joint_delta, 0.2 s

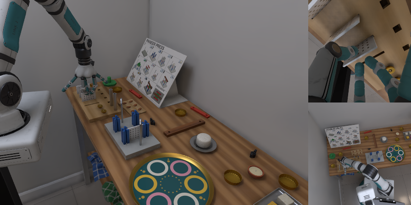R joints -62 29 109 0 42 137, 296 448 894, 0 -1 -100, 27 -96 1, 20, tips 0 -18 146, 113 -36 129, 11 14 147, -11 15 147, -113 -37 129. Torso joints 665. Base. Camera 340 -638 1416, 24 84 -49, 96 -26 3

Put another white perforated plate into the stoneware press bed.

R500506502500492500491t500504500i500500500m497495500r503496500l500500500 B500500500
